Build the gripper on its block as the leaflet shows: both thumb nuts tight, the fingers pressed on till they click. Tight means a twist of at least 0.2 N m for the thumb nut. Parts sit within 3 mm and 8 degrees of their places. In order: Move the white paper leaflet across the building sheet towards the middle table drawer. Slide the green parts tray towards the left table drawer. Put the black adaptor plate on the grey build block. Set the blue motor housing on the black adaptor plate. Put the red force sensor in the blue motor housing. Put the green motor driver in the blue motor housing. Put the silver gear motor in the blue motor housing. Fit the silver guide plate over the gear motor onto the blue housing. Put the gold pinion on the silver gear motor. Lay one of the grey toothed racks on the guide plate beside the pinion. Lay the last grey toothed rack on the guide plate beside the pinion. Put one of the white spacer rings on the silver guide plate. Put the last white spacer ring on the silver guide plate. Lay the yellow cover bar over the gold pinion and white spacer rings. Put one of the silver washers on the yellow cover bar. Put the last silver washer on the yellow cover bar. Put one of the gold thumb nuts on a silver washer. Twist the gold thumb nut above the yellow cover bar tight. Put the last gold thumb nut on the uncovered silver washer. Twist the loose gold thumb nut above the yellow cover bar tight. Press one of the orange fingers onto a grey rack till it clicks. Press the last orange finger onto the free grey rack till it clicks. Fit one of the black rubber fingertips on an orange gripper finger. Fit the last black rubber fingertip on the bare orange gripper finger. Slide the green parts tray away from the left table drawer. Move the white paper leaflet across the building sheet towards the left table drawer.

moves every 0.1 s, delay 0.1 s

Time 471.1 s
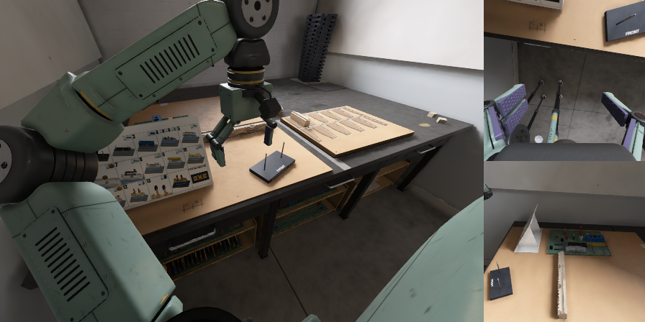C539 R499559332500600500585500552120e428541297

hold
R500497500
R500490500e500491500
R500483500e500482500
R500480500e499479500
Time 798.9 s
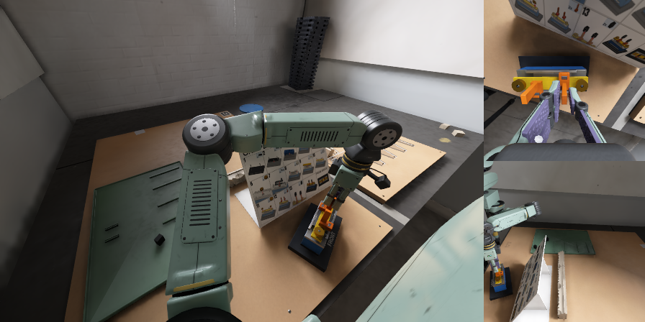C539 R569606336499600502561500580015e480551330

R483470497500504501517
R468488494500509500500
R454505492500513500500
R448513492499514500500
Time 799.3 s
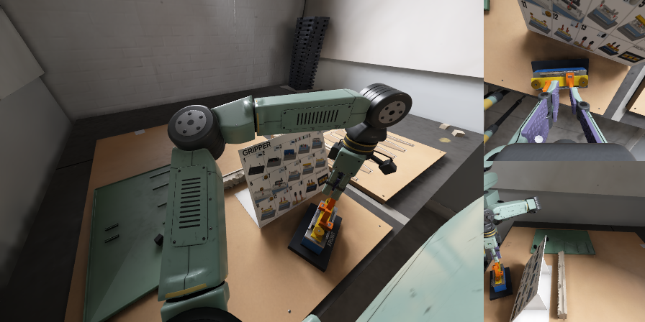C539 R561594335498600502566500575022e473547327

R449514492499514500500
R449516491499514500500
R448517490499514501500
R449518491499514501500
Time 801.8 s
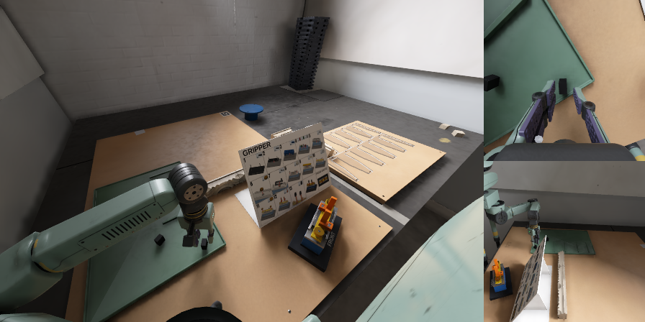C539 R467633318499600500600501496032e399582259

R500514500
R500510500
R500506500
hold
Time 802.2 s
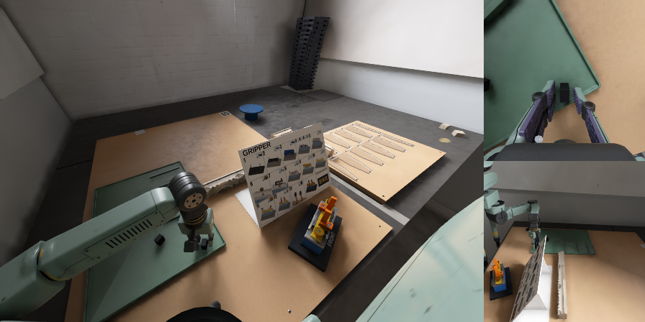C539 R466639318500600500600500499032e399586257

hold
R500500500500500500475
hold
hold
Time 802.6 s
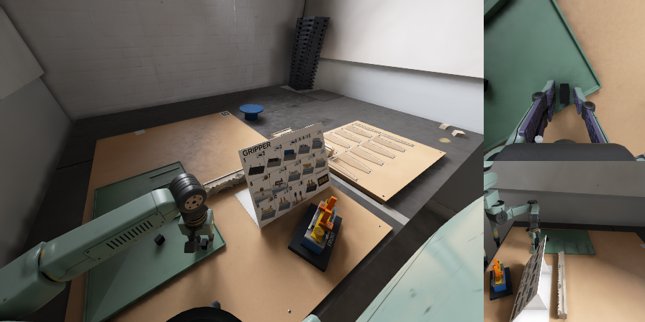C539 R466639318500600500600500499031e399586257

hold
hold
hold
hold
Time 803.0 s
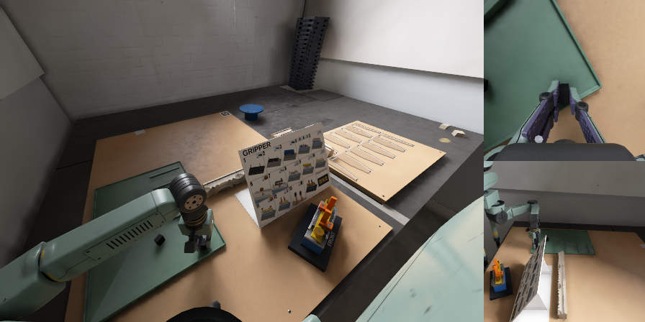C539 R466640318500600500600500499016e399586257

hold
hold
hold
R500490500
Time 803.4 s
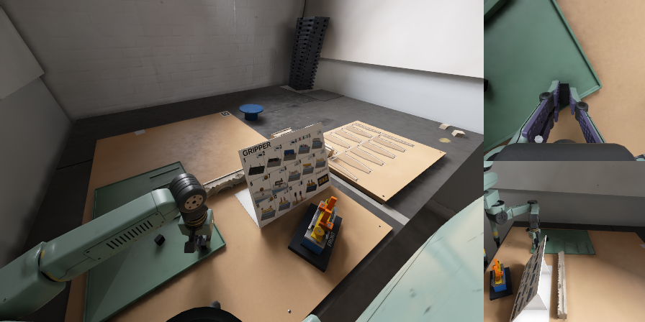C539 R466639318500600500600500499015e399586257

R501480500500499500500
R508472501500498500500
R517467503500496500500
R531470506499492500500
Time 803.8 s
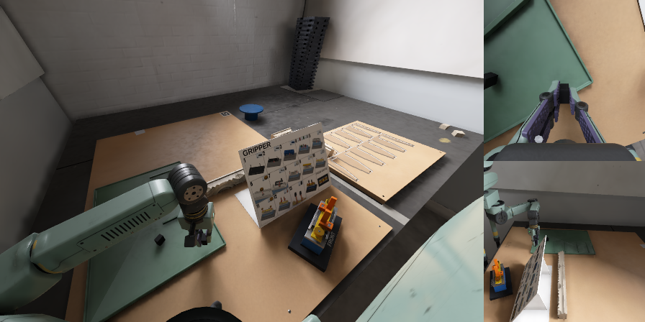C539 R469630318500600501600500501016e399582259

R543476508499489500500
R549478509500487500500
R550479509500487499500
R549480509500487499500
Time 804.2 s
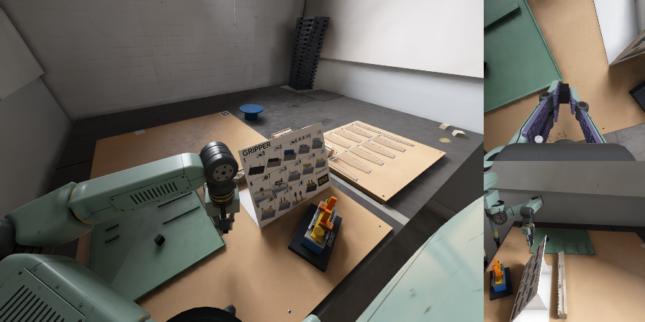C539 R487619322499600500598501518016e406569279

R550480509500487499500
R549482508500487499500
R549483509500487499500
R550483509500487499500e542489539
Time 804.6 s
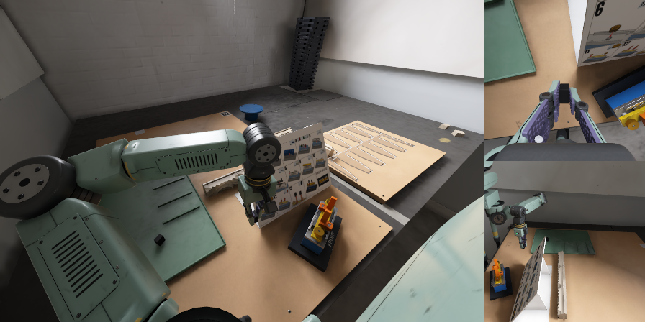C539 R509610325500600500593500537015e421556299

R551484509500487499500e545492537
R552485509501487500500e547494535
R551485509501487500500e548498532
R550486509501487499500e549494525
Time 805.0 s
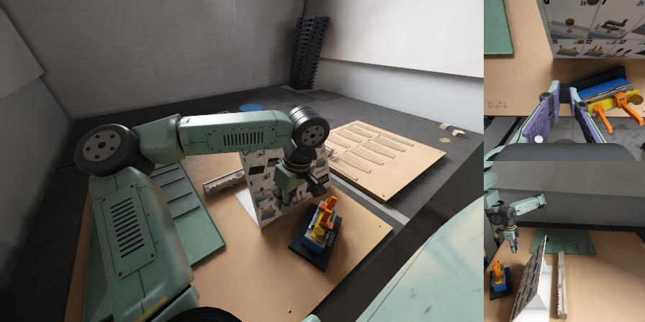C539 R532602329499600500584501555015e440551315

R550486510500487499500e549496522
R550486509500487499500e550500520
R549488509501487500500e548496514
R544492508501488500500
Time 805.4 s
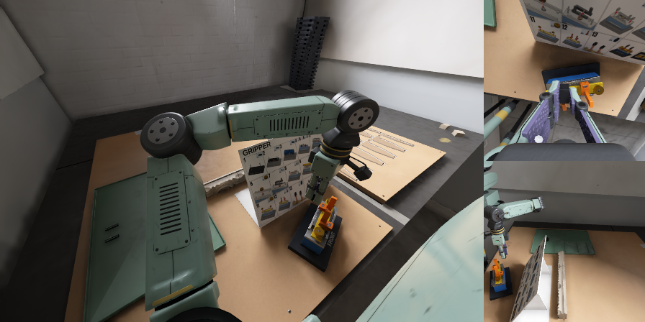C539 R554596333500600499571501571015e463550326

R537496506501490499500
R525501505501494499500
R513504503501497499500
R505503502500498499500
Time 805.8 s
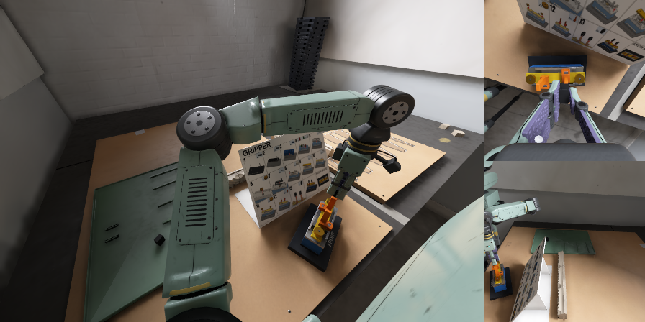C539 R568595336499600500561500579015e479547328

hold
R500500500500500500500
hold
hold
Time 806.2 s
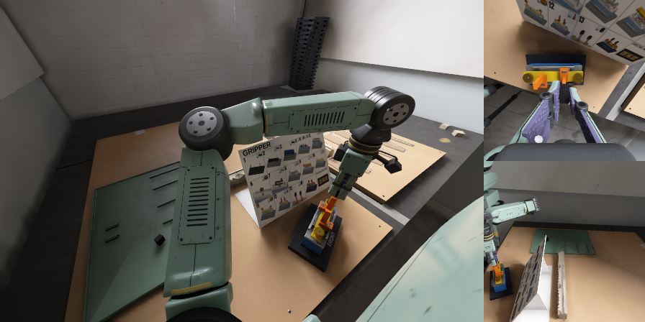C539 R569596336500600500560500580015e480548328

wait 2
R500504500501501501500
R500507499
R500508499501500501500
R500506500
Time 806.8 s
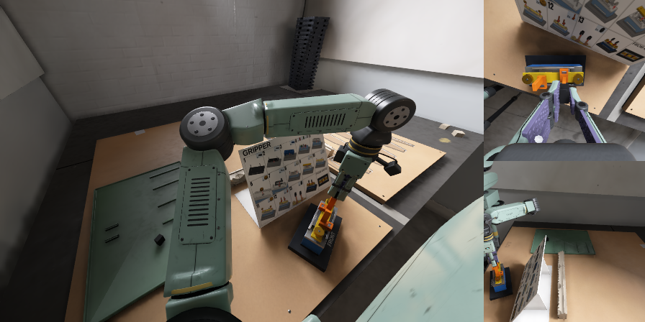C539 R569597336499600501561500579015e480548329

R500504500
R500503500
R500502500
R500501500
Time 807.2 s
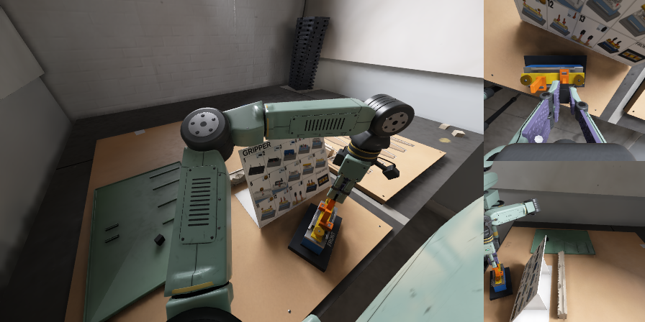C539 R569600336499600502561500579015e480548329

hold
hold
R500505500
R500510500
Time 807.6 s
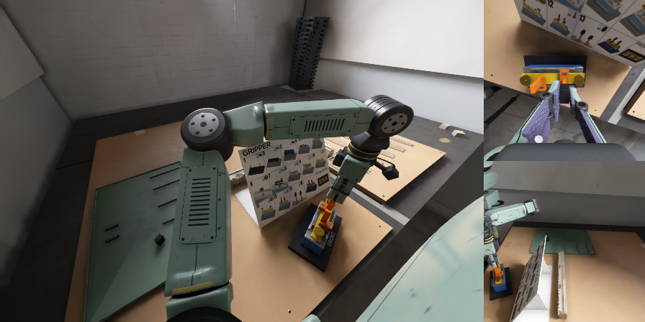C539 R569600336499600502561500579015e480549329

R500511500
R500509500
R500507500
R500505500
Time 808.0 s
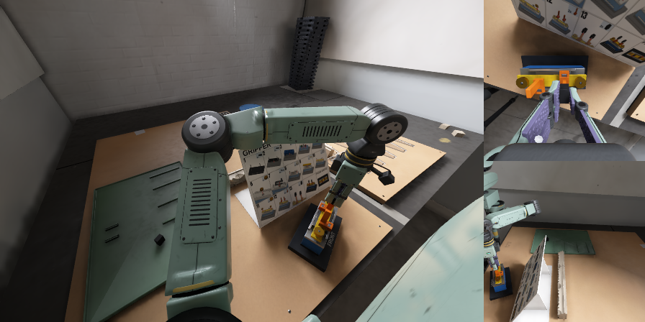C539 R569605336498600502561500580015e480550330

hold
hold
R499501500500500500514
R499501500500500500506
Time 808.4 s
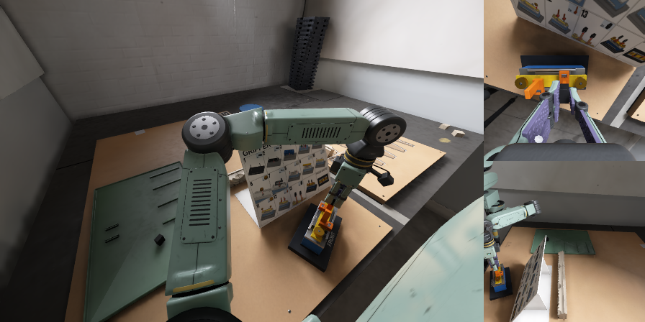C539 R569605336499600502561500580015e480551330

R500501500
hold
R500498500
R500490500
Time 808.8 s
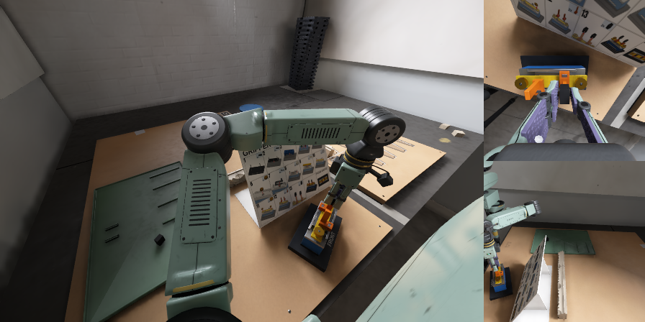C539 R569605336499600502561500580021e480551330

R499481500
R494473499500498500500
R486471499500495500511e490492495
R467483497500488500500e471498494
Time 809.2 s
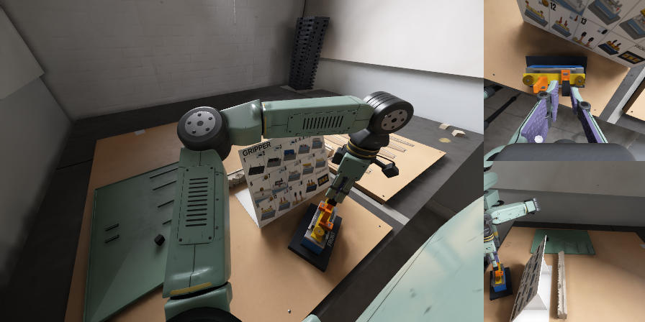C539 R567596336499600502559499581022e479548328

R450500495499482500500e452499489
R442509495499479500500e443500484
R441511494499478500500
R440512494499478501500
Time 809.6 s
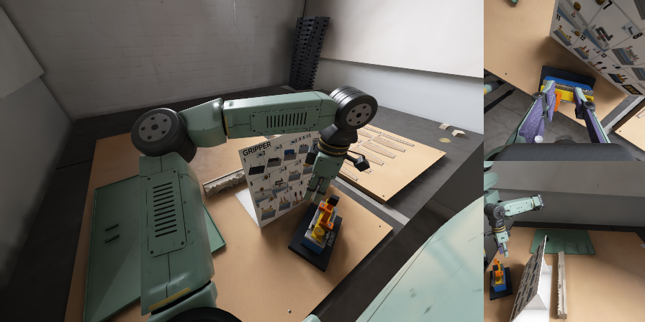C539 R546596334499600501535499594032e461547324

R439513494499478501500
R440514494499478500500
R439515494499478500500
R440515494499478500500
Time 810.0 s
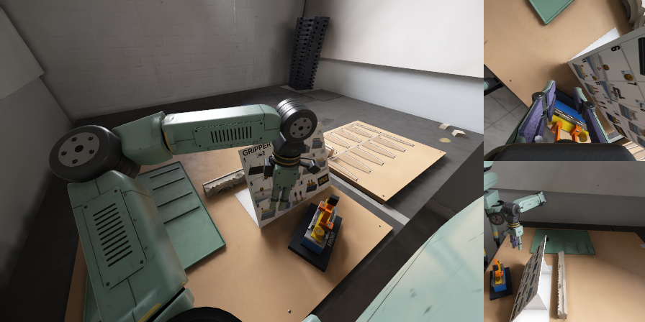C539 R519601331499600500502500600032e436549310

R441516494500479501500
R440517494500478501500
R442516494499479500500
R442517494499479500500
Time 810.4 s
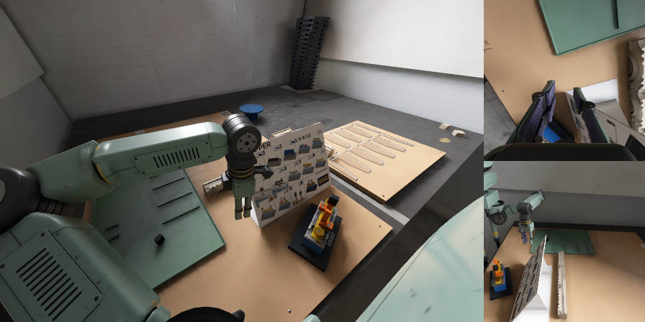C539 R493608328500600500470500595032e415554290

R441518494500479501500
R442519494500479501500
R443519494500479501500
R443520495500479500500
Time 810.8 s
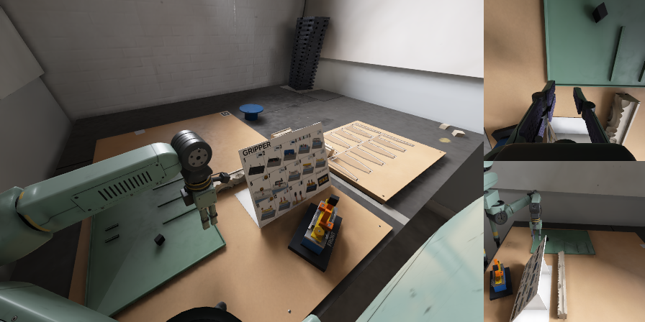C539 R468616325500600500441500581032e404561266

R442520495500479500500
R444520494500480501500
R448520495500481501500
R454518496500483501500
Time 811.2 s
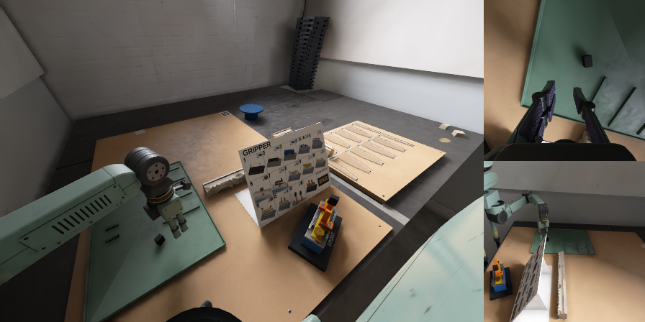C539 R443625323501600500419501559032e400568245

R463514497500487501500
R475510498500491501500
R485506499500494501500e500505494
R493503499e500504498
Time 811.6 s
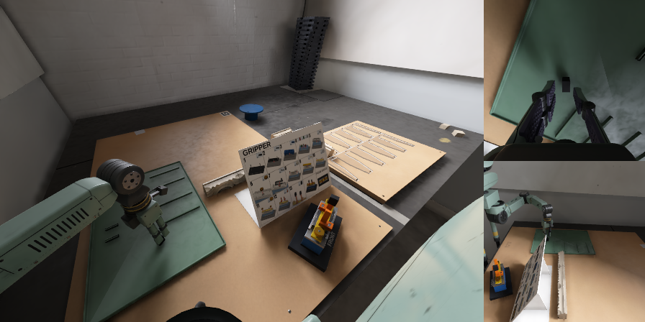C539 R429631321501600500410501543032e400571236

hold
hold
hold
hold
R501507500
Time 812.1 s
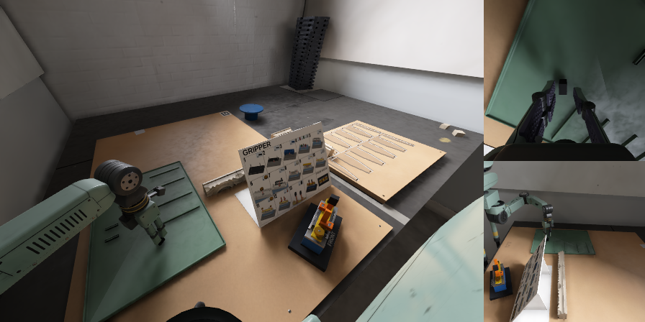C539 R427631321500600500409500542032e400572235

R502514500501501500500
R502516501
R501514500500501500500
R500510500
